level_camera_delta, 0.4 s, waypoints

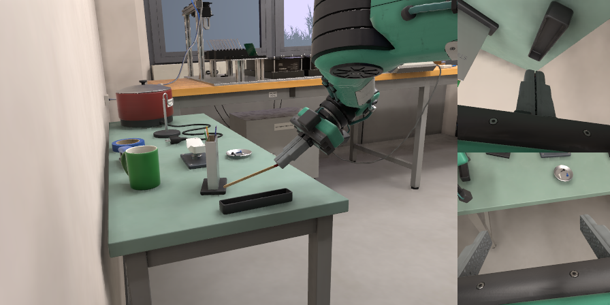R 384 36 970, -76 65 4, -19 -27 94, 110. L 102 225 734, -77 61 -17, 39 25 -89, 0. Camera 318, -1 27 96, 100 5 0

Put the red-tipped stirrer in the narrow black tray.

R500500499500500500500 L501519500499501501501
